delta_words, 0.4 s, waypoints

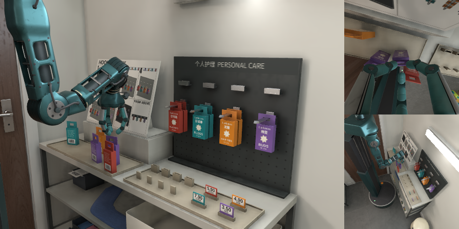R -224 288 1045, 0 100 0, 52 0 -85, 24, tips 0 -20 152, 18 10 152, -17 10 152. Base. Camera 427, 0 21 98, 100 0 0

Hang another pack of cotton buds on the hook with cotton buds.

R left 3 down 18 away 1 ccw 1 open 1t500499500i500500500m499500501
